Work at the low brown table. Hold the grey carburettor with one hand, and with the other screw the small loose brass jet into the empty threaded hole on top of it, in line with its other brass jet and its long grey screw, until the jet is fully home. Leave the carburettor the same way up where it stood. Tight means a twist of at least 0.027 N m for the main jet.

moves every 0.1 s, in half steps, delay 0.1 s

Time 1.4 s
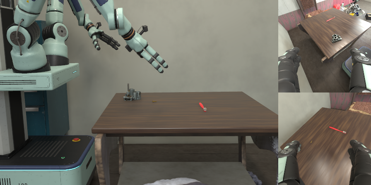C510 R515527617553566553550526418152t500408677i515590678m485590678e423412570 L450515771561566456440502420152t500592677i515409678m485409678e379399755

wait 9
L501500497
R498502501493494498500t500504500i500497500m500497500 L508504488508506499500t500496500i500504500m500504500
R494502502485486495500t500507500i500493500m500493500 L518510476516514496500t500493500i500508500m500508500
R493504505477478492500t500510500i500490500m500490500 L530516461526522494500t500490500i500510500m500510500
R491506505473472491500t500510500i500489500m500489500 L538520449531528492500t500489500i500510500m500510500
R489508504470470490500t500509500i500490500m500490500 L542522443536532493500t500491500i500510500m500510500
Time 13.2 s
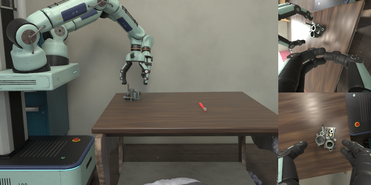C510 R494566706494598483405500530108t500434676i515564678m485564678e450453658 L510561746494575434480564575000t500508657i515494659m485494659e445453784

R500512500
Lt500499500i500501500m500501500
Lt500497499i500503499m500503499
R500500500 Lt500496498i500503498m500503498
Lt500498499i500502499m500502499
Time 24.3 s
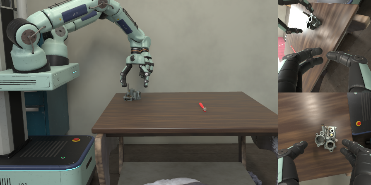C510 R494568706495598483405500530108t500434676i515564678m485564678e451454658 L512563763503577436455558567011t500518659i515484660m485484660e443455787

L507530572501462514500
L505542562501462513500
L507554551498464511500
L503568535498464511500
L501574519498462511500
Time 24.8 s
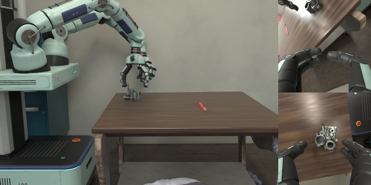C510 R494568706495598483405500530108t500434676i515564678m485564678e451454658 L514574779515577438428551547014t500519658i515482660m485482660e442463792

L500578506498462511500
L499580498496462512500
L499582492494462513500
L499580492495462510500
L497580493495464510500
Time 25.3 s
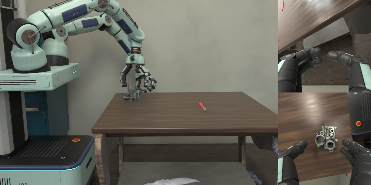C510 R494568706495598483405500530108t500434676i515564678m485564678e451454658 L515595780525577441412543518014t500519658i515482660m485482660e443474795

L497580493493464509500
L499586492494472507500
L501590491497482503500e510570498
Re500500500 L501586491499492503500e512572493
L500574494e508566493
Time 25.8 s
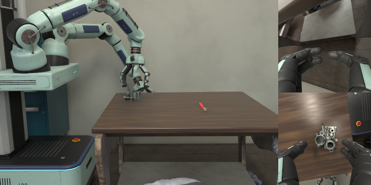C510 R494568706495598483405500530108t500434676i515564678m485564678e451454658 L515617778534576445407537495014t500519658i515482660m485482660e443489796

L499556498
L501538497
L501520497
hold
hold
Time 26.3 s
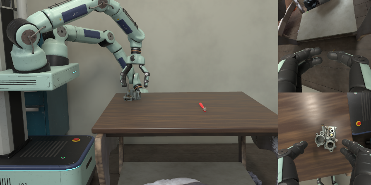C510 R494568706495598483405500530108t500434676i515564678m485564678e451454658 L515628777534576445407537494014t500519658i515482660m485482660e445502794

L500500500
hold
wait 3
L500502500
L500506500
Re494502502 L500510500e498510501
